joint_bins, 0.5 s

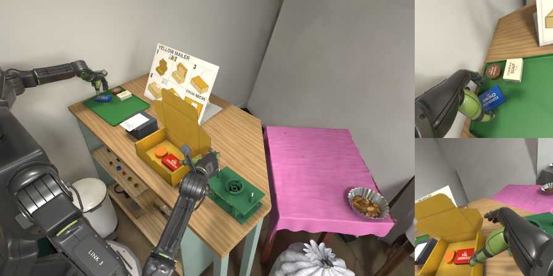R joints 6 65 1 115 82 -42 57, 492 -274 180, 24 82 -51, 96 -28 0, 96, tips 15 -12 123, 21 106 124, 4 106 125, -13 107 122, -28 104 102. L joints 74 66 -80 73 55 -59 56, 564 539 55, 0 0 -100, -78 -63 0, 68, tips 15 -5 124, 24 -88 126, 7 -88 125, -10 -40 66, -21 -39 59. Torso joints 388. Base. Camera 20 -778 883, 54 52 -67, 69 -72 0

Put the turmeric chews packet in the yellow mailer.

128 128 128 128 128 128 128 255 128 128 128 128 128 128 128 128 128 128 128 128 128 128 128 116 124 126 121 123 141 134 181 128 128 128 128 128 128 128 128 128 128 128 128 128 128 128 128 128 128 128
